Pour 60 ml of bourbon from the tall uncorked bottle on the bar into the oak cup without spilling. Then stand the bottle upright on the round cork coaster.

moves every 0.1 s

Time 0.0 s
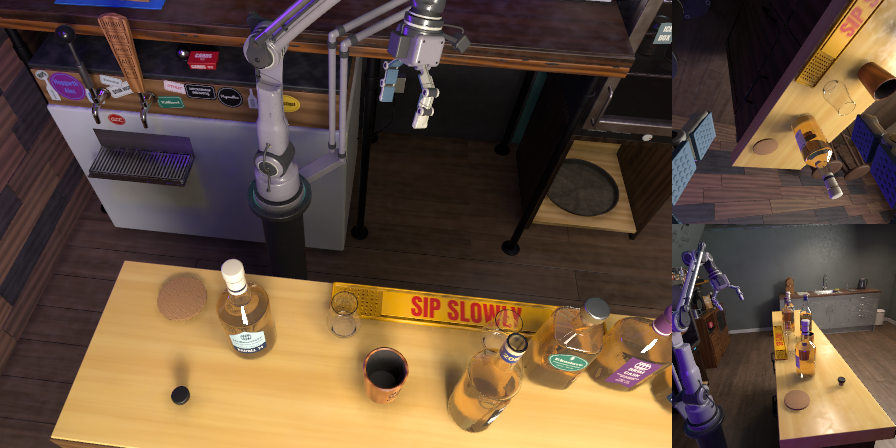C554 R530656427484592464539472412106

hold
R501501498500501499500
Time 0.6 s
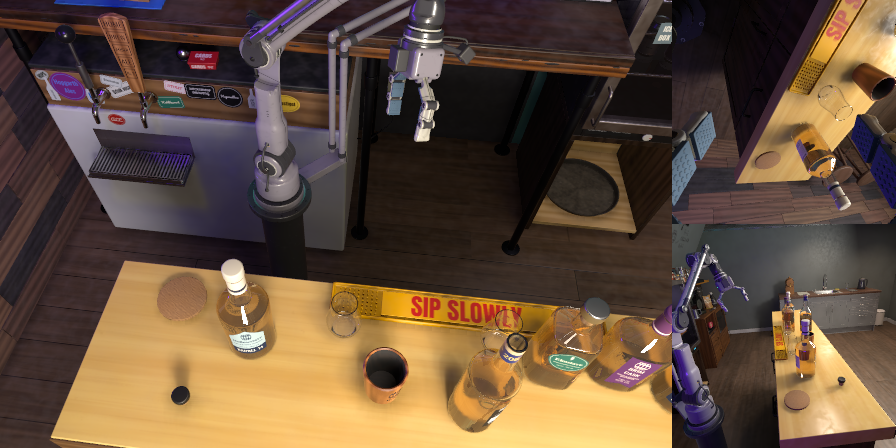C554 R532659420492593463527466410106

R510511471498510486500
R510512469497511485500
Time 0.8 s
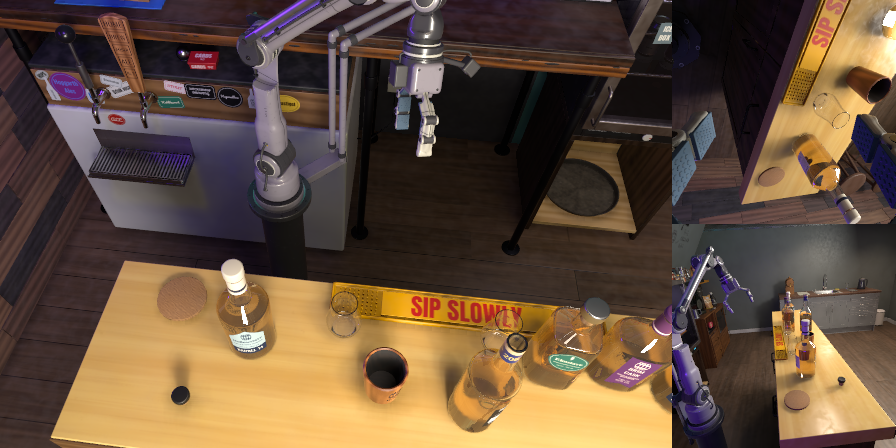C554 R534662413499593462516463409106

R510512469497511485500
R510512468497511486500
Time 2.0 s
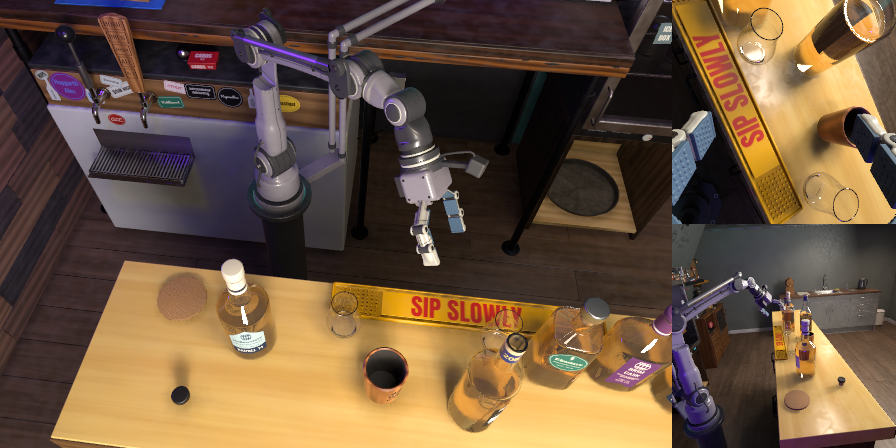C554 R546676368534575443445466424106

R506510464498510485500
R505510464498510484500
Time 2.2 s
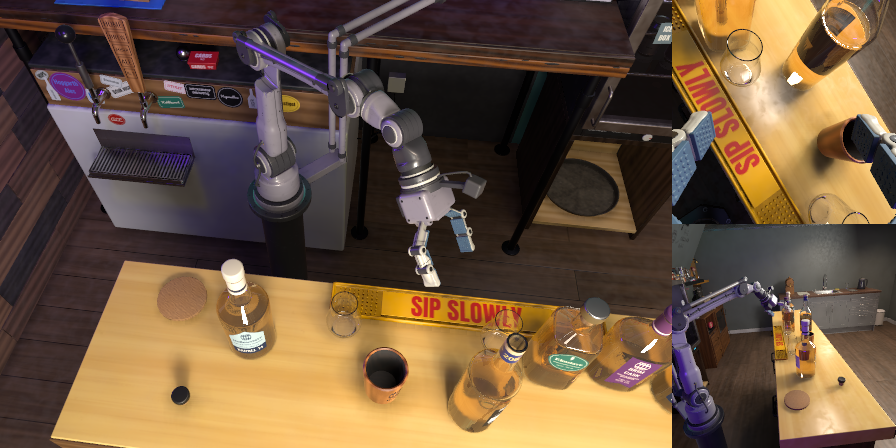C554 R547679360538570439435473429106

R505510464498510484500
R505510464498510485500
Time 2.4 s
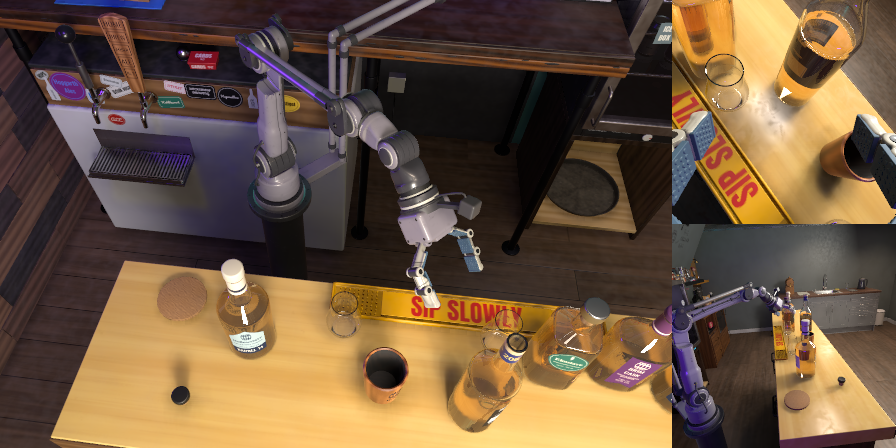C554 R549681352541564435427480435106

R504510464498510485500
R503510465498509485500
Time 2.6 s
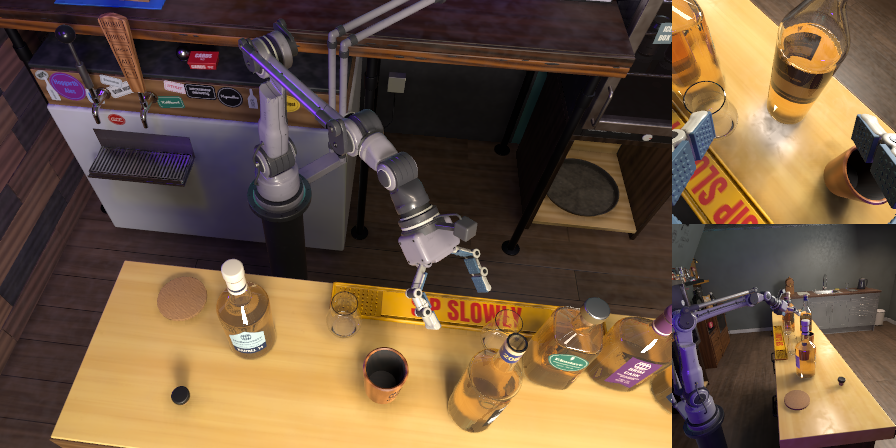C554 R549683344543558431420488441106

R502509468498508486500
R502507475499506489500
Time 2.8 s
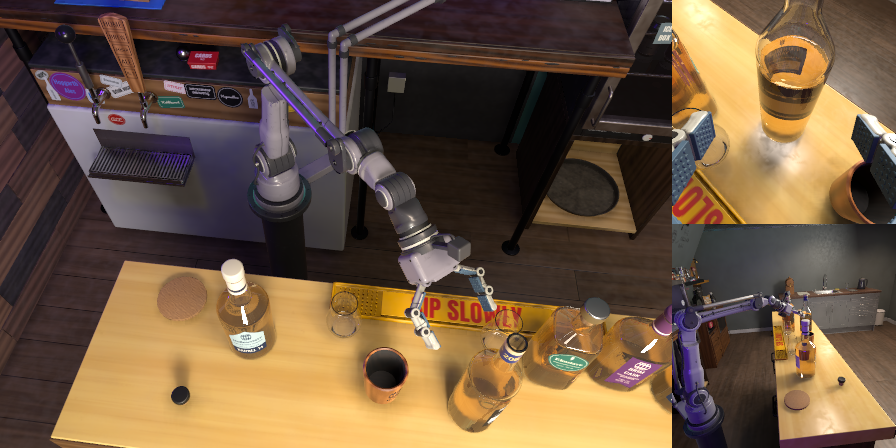C554 R550685338544554428417495444106

R501504483499504493500
R501502491499503496500
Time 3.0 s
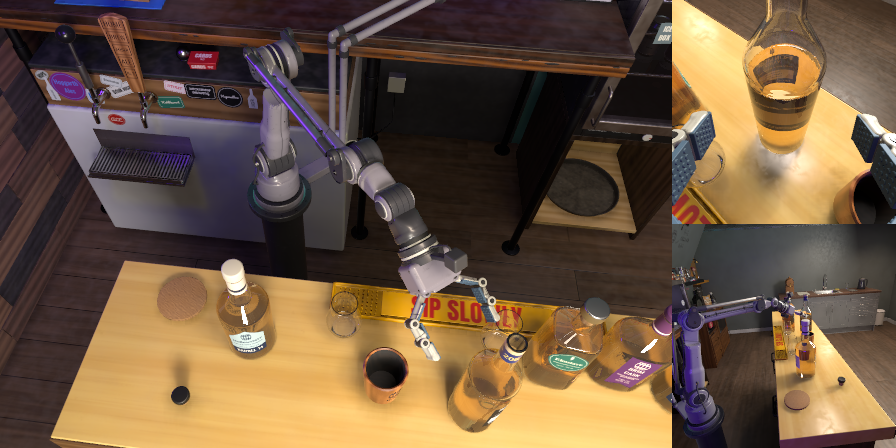C554 R550686334545551427415499447106

hold
R500500500500500500500
hold
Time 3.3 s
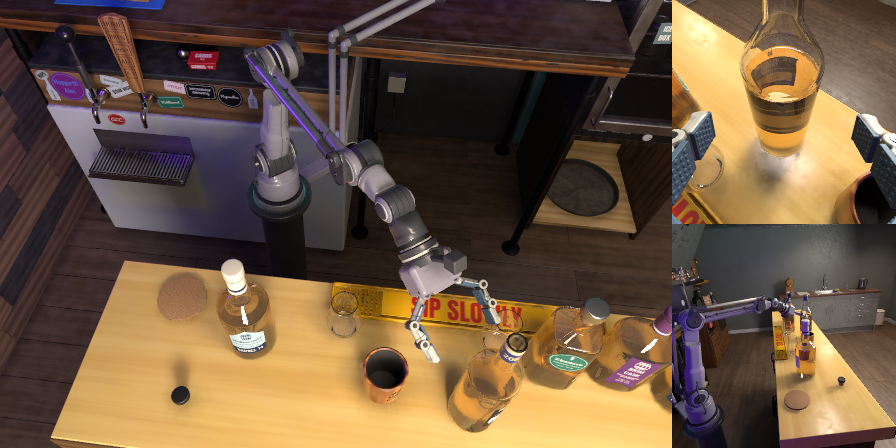C554 R550686333545550426415500448106

hold
R503503497
R507506491
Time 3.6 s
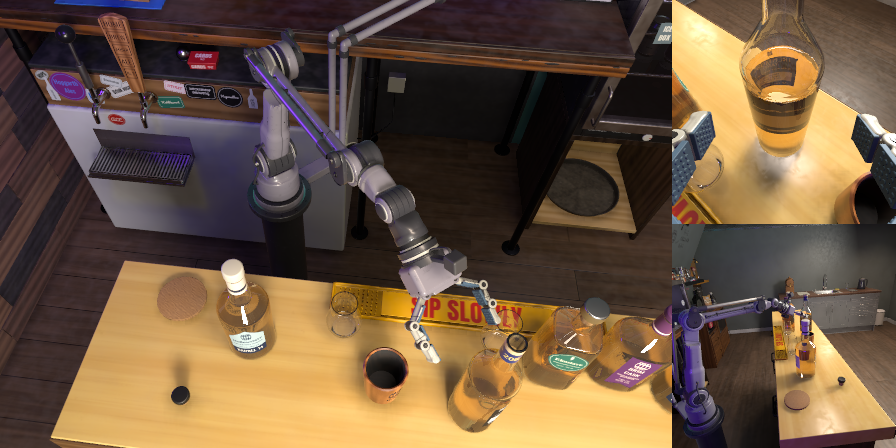C554 R551686333545550426415500448106

R513511483
R517516475
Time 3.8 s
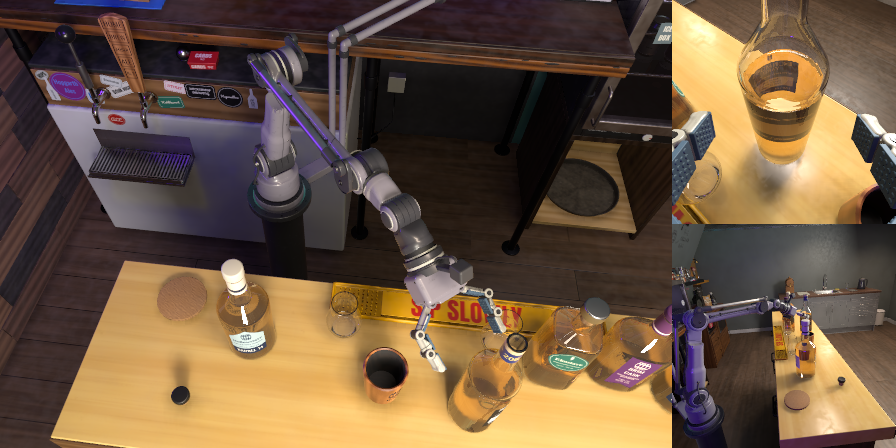C554 R552688330545550426415500448106

R517516474
R514514477
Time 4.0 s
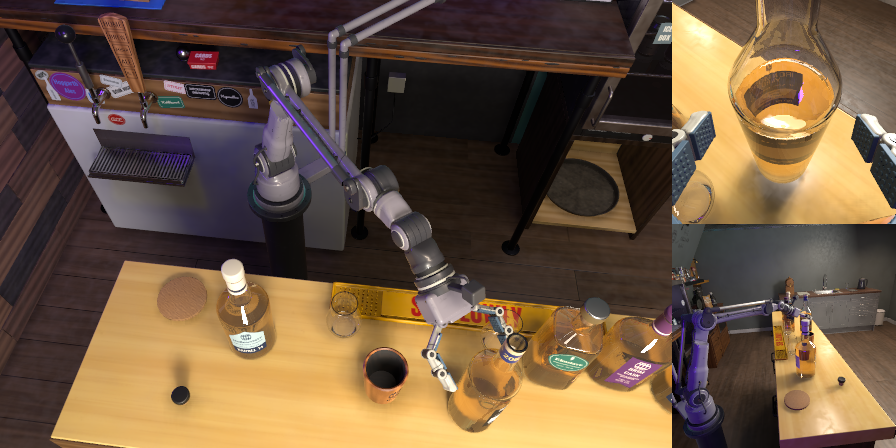C554 R557692323545550426415500448106

R511511483
R507507489
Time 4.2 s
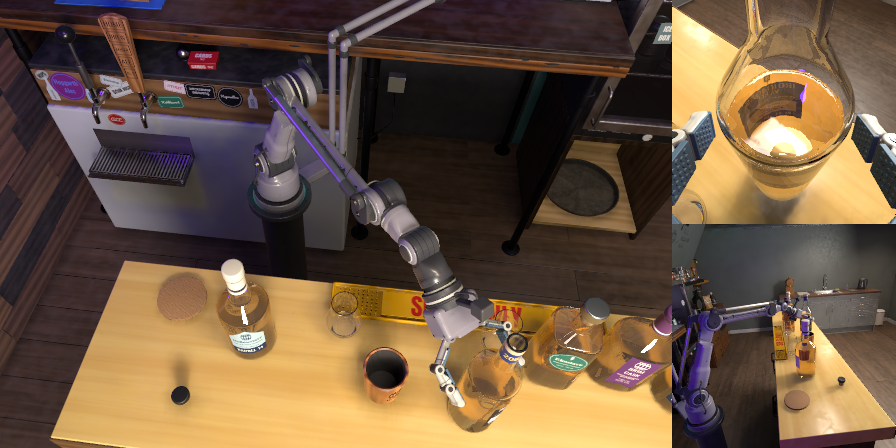C554 R560695319545550426415500448106

R504504495
hold
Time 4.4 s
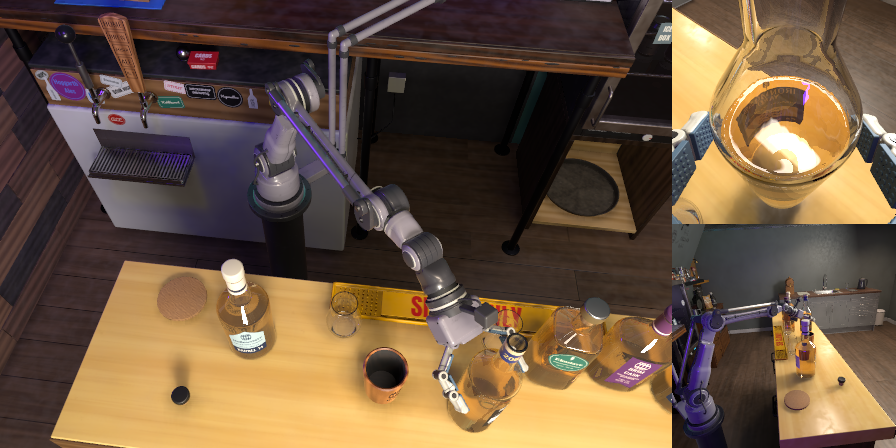C554 R561696318545550426415500448106

R500500500
R500500500500500500460
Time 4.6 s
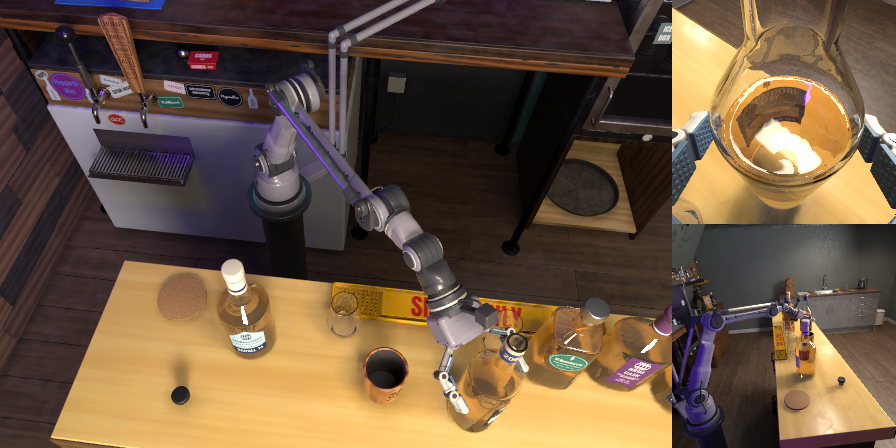C554 R561696318545550426415500448106

R500500500500500500460
R500500500500500500460
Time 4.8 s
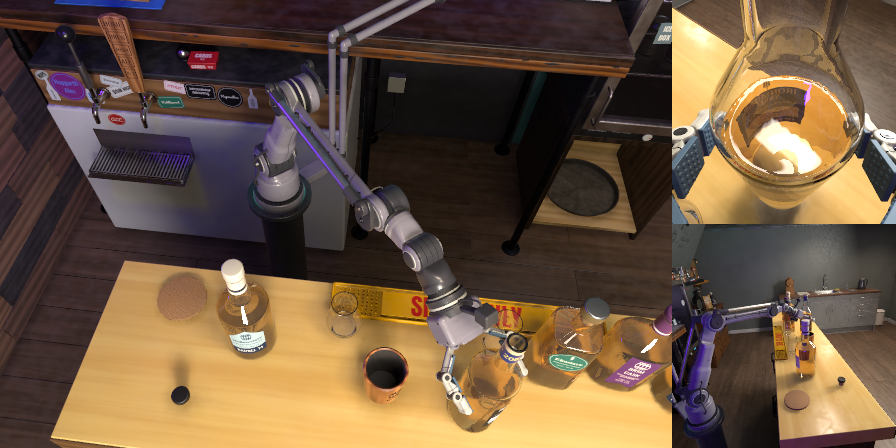C554 R561696318545550426415500448089

R500500500500500500460
R500501500500500500490
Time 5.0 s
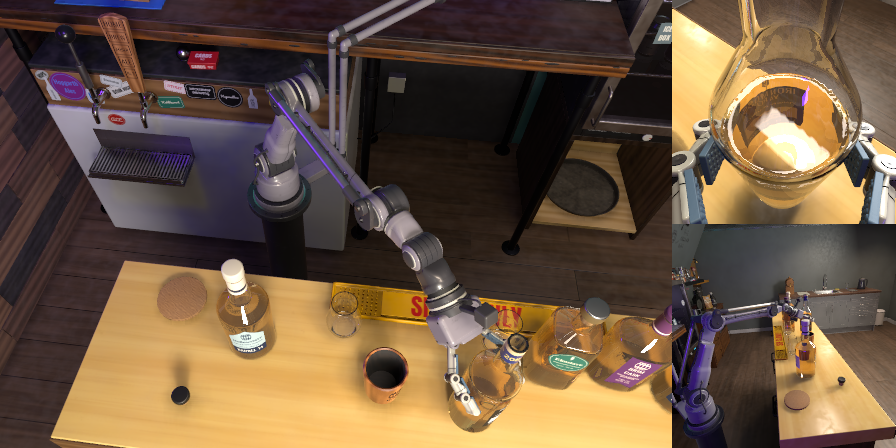C554 R560696318545550426415500448076

R500501500500500500490
R501500499500500500490
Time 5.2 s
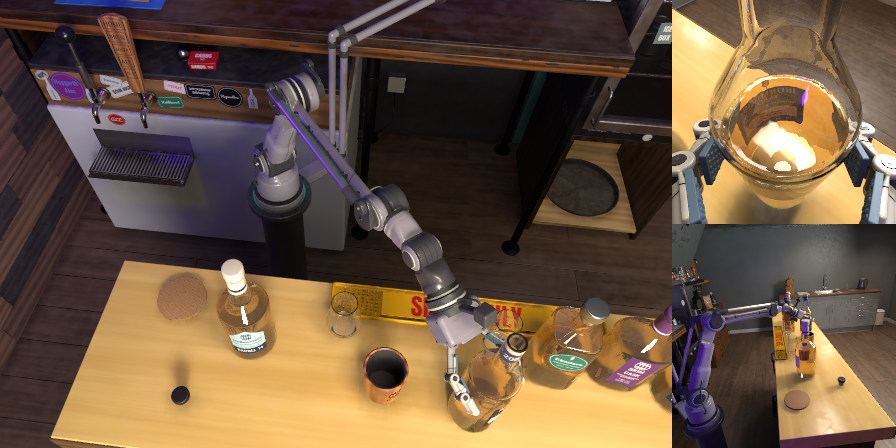C554 R560696318545550426414500448076

R501497499
R501492500
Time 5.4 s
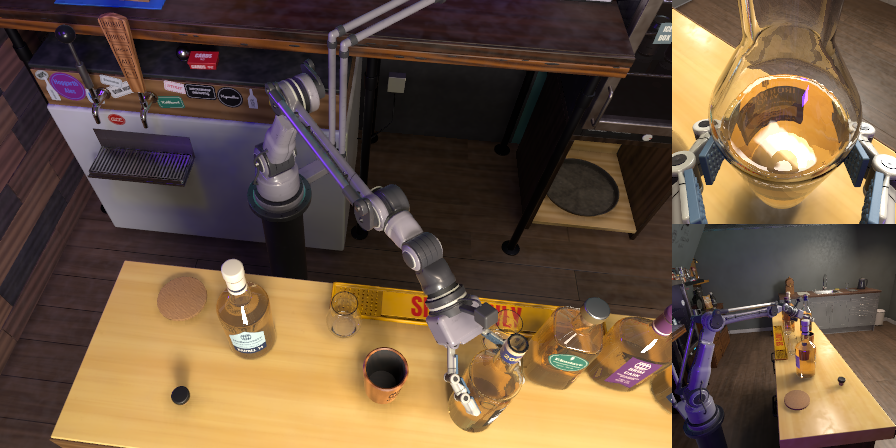C554 R560696318545550426414500448076

R500485500
R500481500
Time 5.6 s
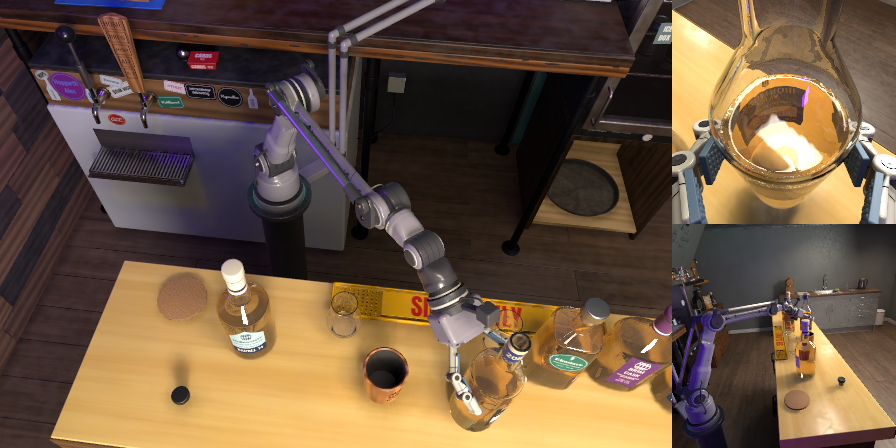C554 R561693318545550426415500448076

R499479501
R499482501
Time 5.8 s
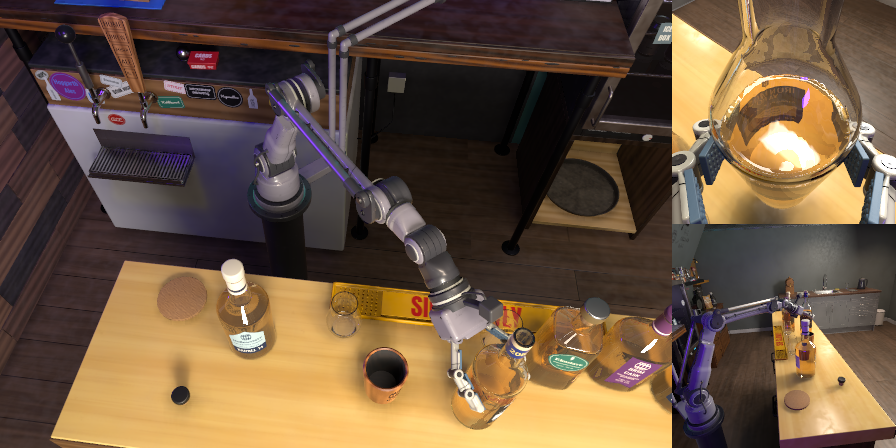C554 R561689318545550426414500448076

R499489501
hold
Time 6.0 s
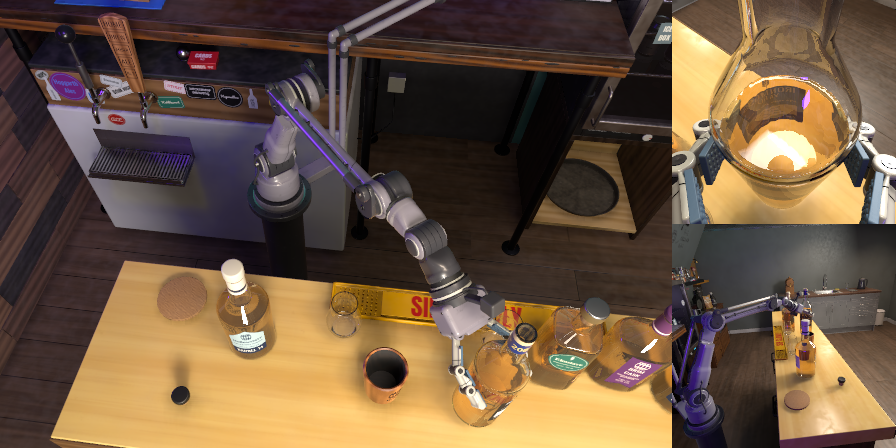C554 R561687318545550426414500448076

hold
R499497501
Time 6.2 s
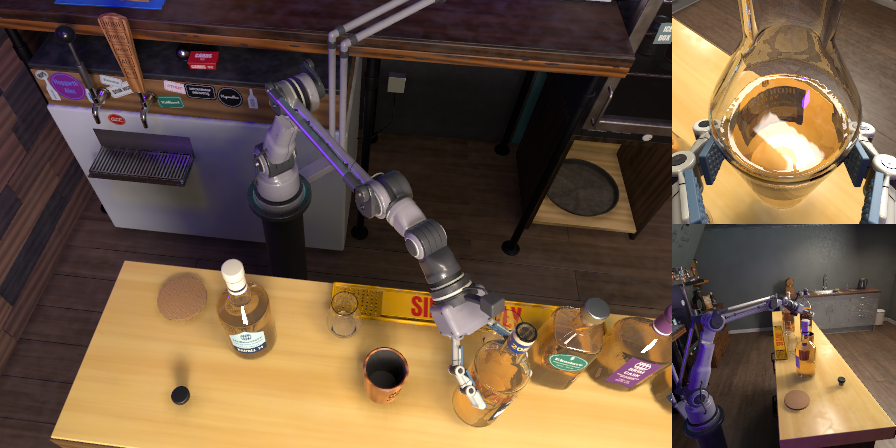C554 R561687318545550426414500448076

R495497504502500499500
R489497507505501498500
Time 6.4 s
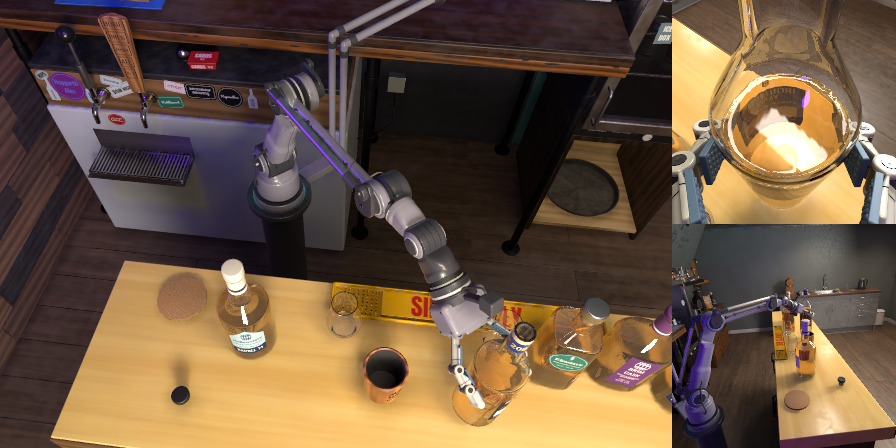C554 R560687318545550426414501448076

R481496511509503497500
R476496516512505496500
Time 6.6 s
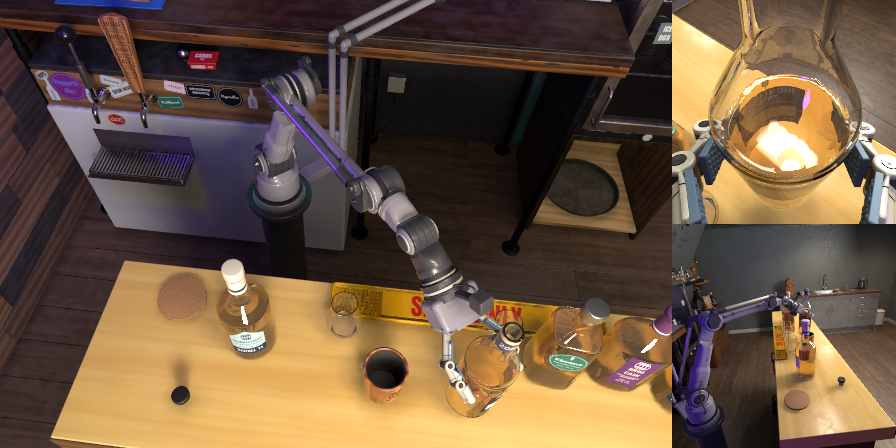C554 R556687320545554429414507450076

R474497520514505495500
R474497522515505493500
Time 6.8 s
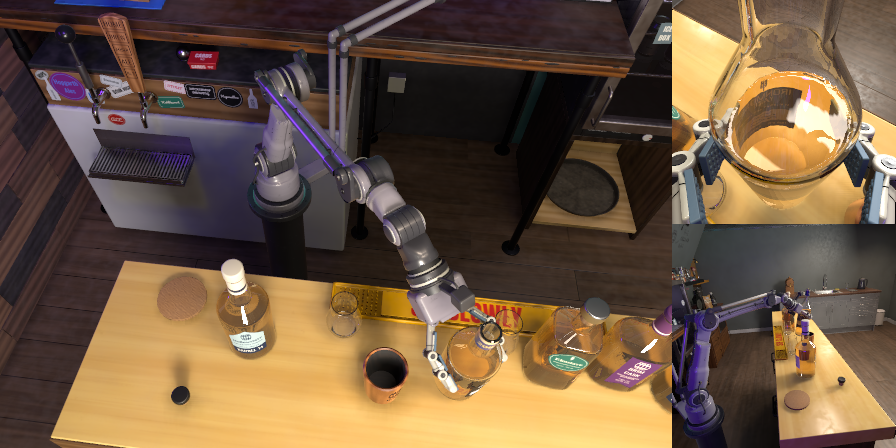C554 R550686325545560433412515455076

R477499522516506492500
R482500522516506492500
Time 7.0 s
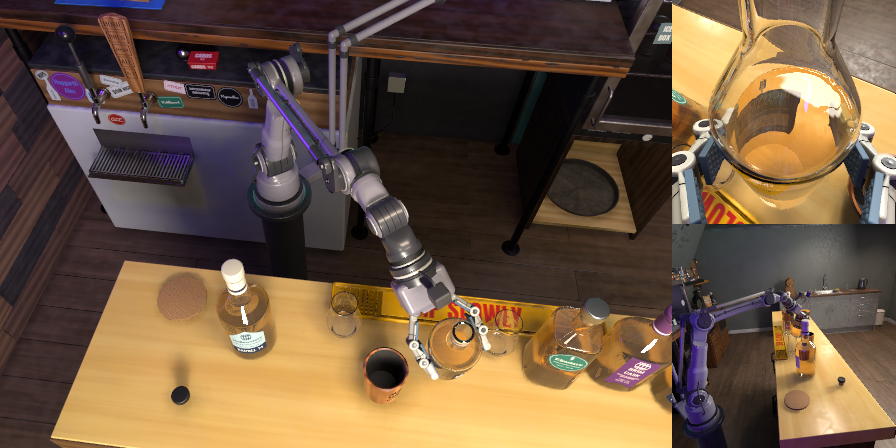C554 R545687330546565439412526461076

R486501522516505492500
R489503521516505492500
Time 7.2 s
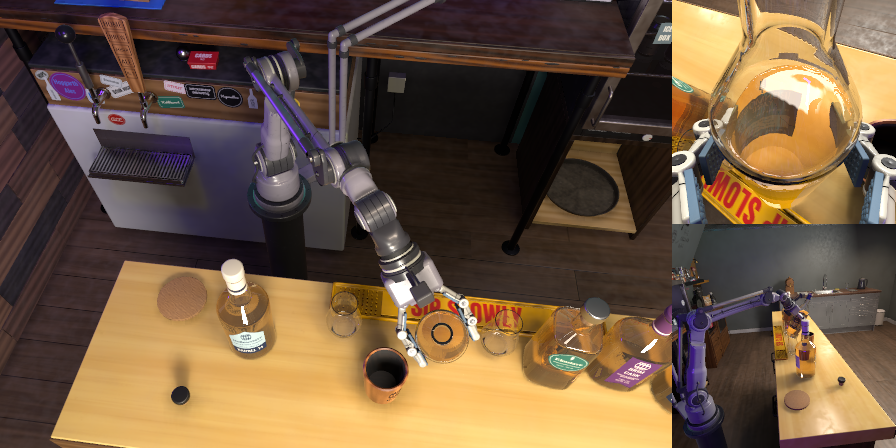C554 R542687334548569445412536468076

R494504520516505491500
R498505520515505491500
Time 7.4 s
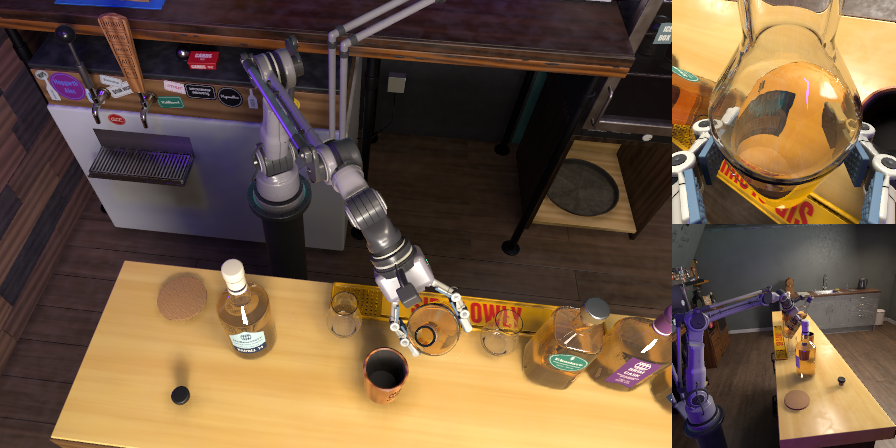C554 R541689339550571452414545476076

R500507519515505491500
R503509518516505490500
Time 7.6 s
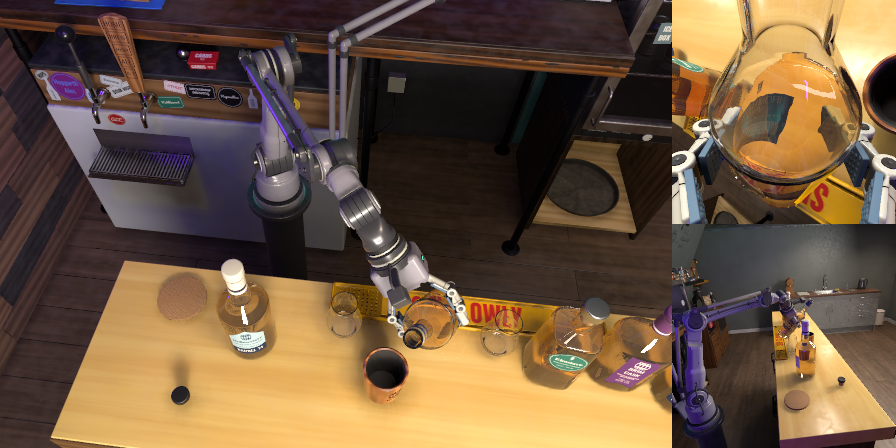C554 R541691343554573457416553485076

R505509517516505490500
R506510516515505490500
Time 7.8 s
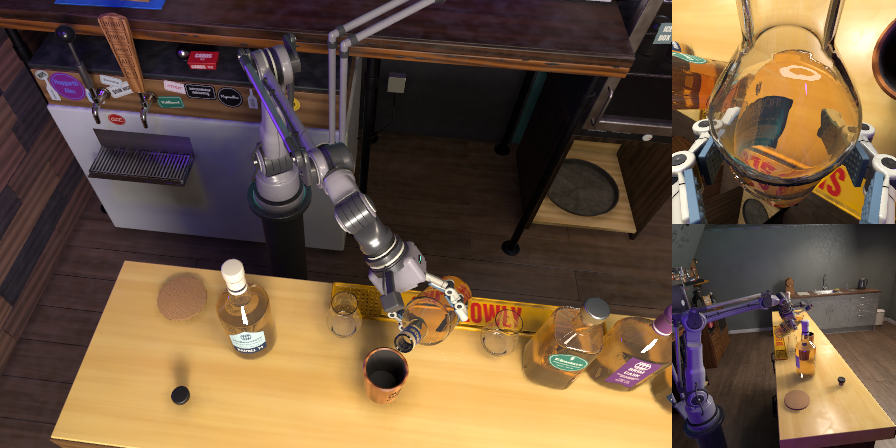C554 R542693347558573464421561495076

R507511515514505490500
R508512514514504490500
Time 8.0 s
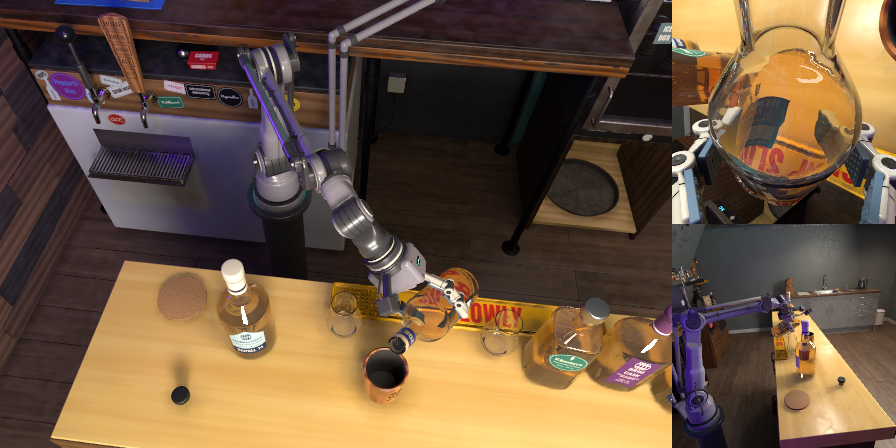C554 R544697350562572469425567504076

R508511512513504490500
R507510510511504491500
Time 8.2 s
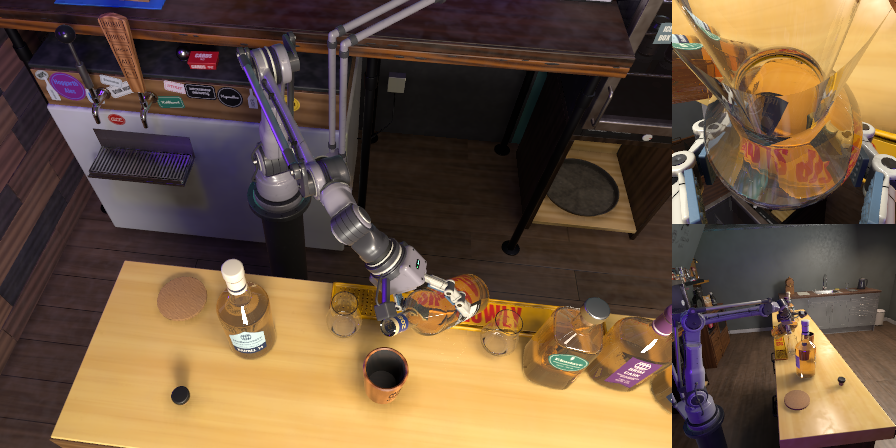C554 R545699352566570473429570511076

R506508509509503492500
R505508509509502493500
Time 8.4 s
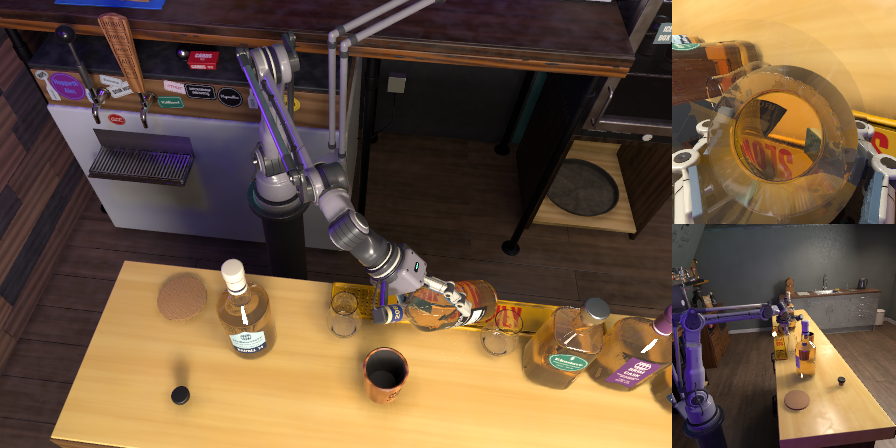C554 R547702354570567476436574520075

R504507506507502495500
R505506505505501496500
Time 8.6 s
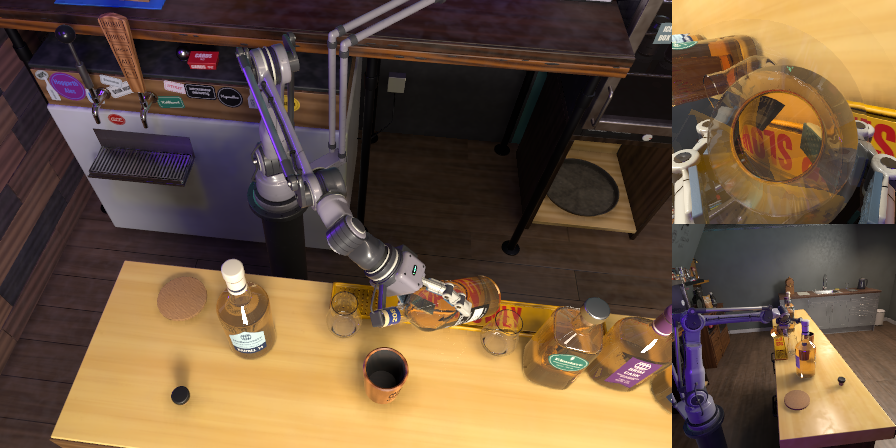C554 R548704356573565478440576526075

R504505504503501498500
R503504503502500499500
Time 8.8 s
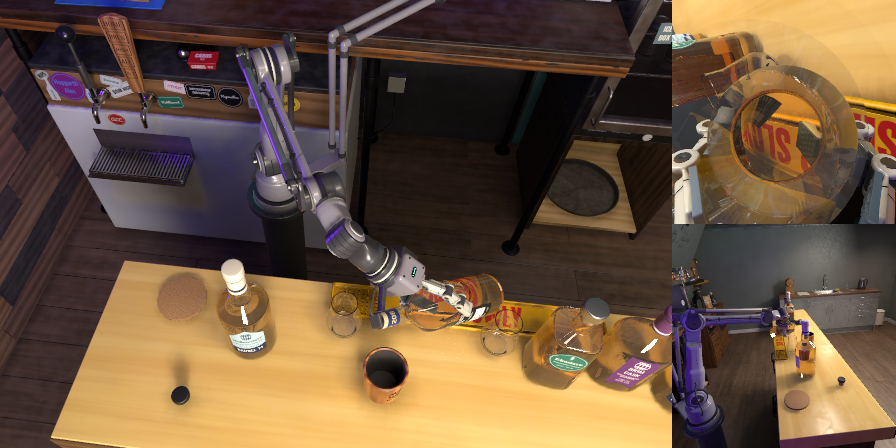C554 R549704356575563479443577528075

hold
hold
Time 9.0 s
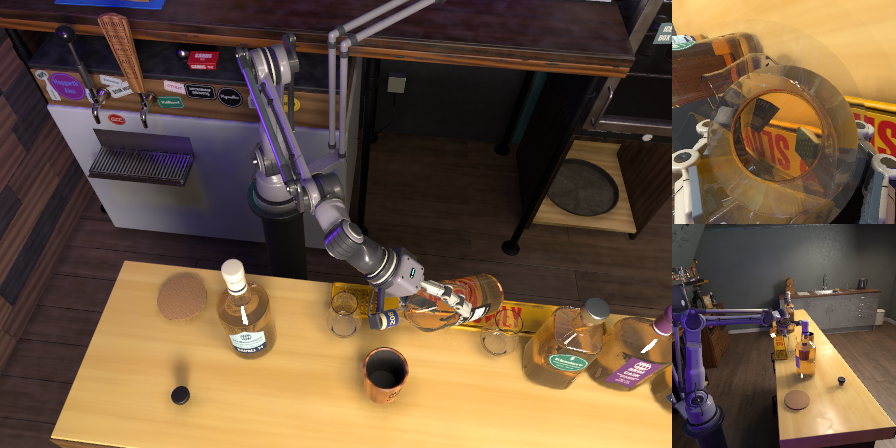C554 R548705356575563479443577529075

hold
R502498502501499501500
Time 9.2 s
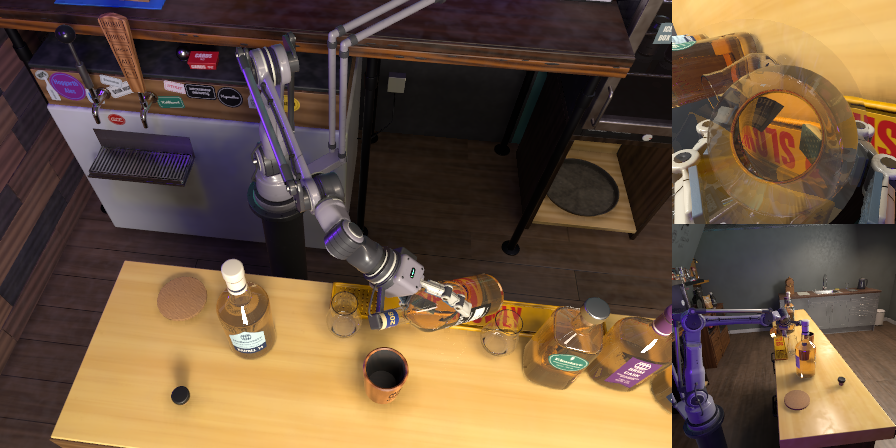C554 R548705356575563479443577529075

R501494502503497501500
R500491502507494501500
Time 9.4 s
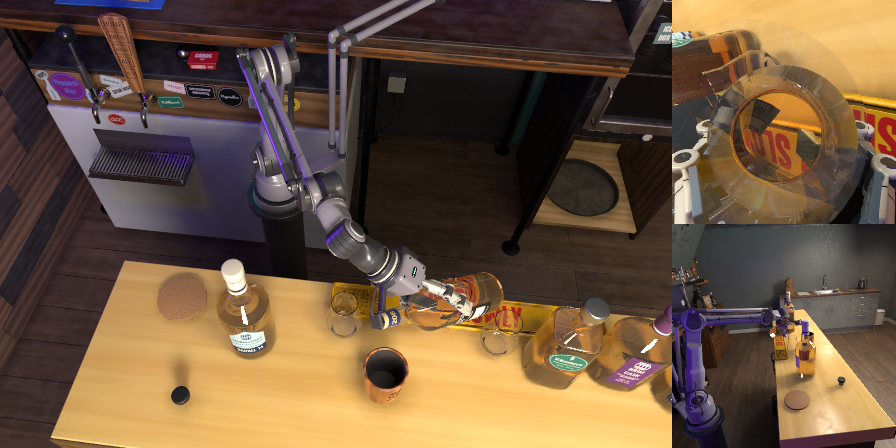C554 R549704357574564482441576529075

R498490501510492499500
R498494502512492498500
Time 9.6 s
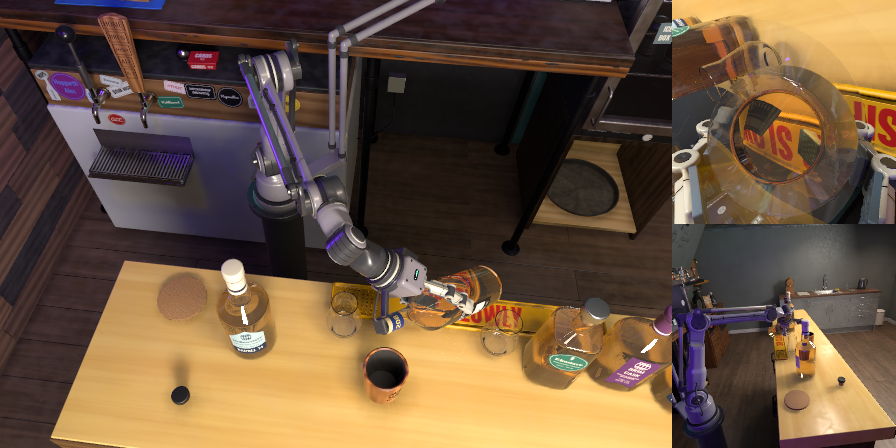C554 R549703357575566492439573531075

R498497502513492499500
R499500502512492499500
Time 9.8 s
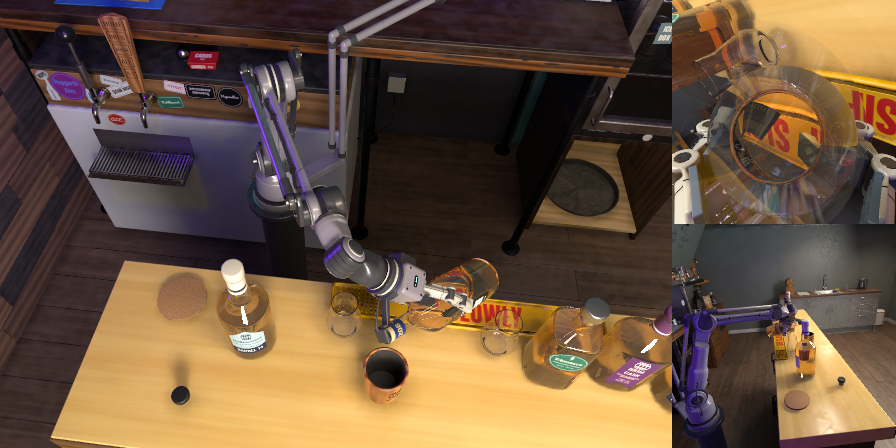C554 R548702358575566503437570534075

R499502502511492499500
R499503502509493499500
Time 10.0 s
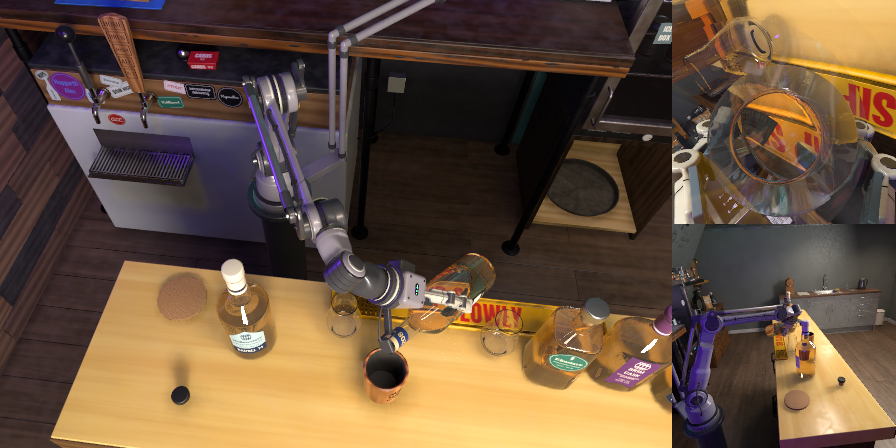C554 R548703358575565513435568535075

R499503502507495500500
R499503502505497500500
